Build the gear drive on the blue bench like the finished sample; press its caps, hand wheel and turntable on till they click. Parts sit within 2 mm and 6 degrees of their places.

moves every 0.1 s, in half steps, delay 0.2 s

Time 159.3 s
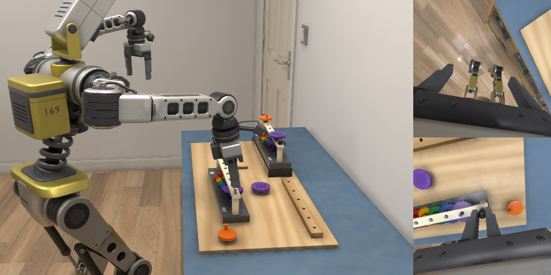C519 R520618511517598502511500401015e446556479 L436578671500600500570500429110e372539699

R500514503
R500512500
R500514500
R500516500
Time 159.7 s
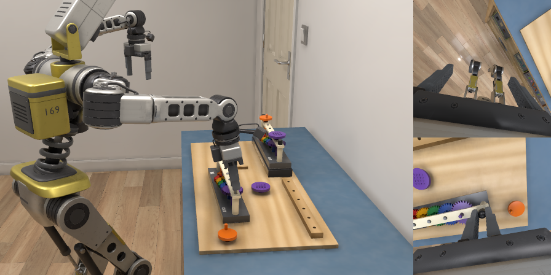C519 R520620512517598502511500401015e447556479 L436578671500600500570500429110e372539699

hold
R500502500
hold
hold
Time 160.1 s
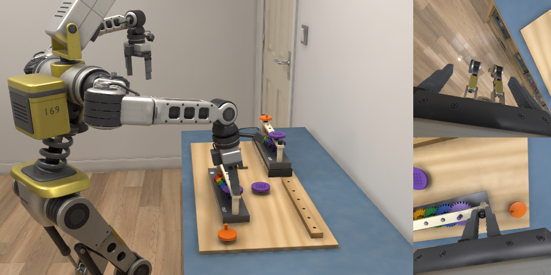C519 R520622512517598502511500401015e447556479 L436578671500600500570500429110e372539699

R500508500
R500516500
R500524500
R500530500
R500532500
R500534500
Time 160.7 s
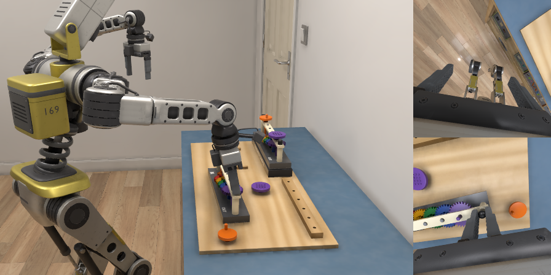C519 R520623512518598502511500401015e447556479 L436578671500600500570500429110e372539699

hold
hold
hold
R499520502
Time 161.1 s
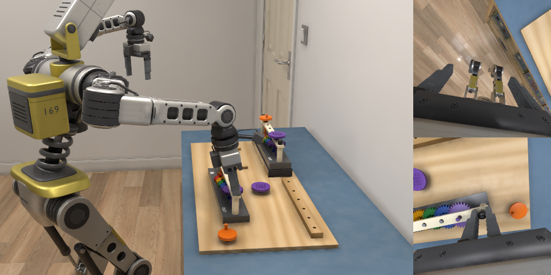C519 R520623512519598502511500401015e447556479 L435578671500600500570500429110e372539700

R499512502
R499506502
R499502502500498503511
Re503508500
R500500500
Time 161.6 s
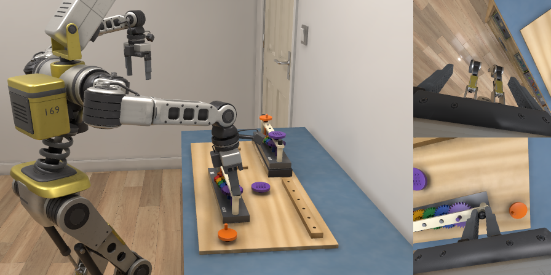C519 R520623512518598502511500401017e447555479 L436578671500600500570500429110e372539699

hold
R500498500
R500486500
R500468500
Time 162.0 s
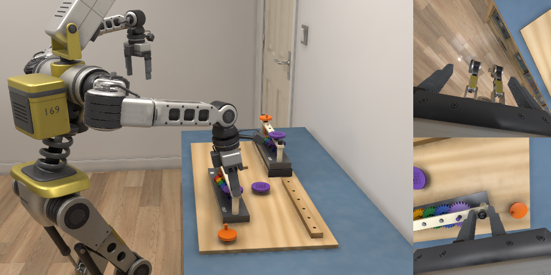C519 R520624512517598502512500401026e447557479 L436578671500600500570500429110e372539699

R500446497500502500500
R499434492500506500532
R496440479500514500500
R492460468500520500500
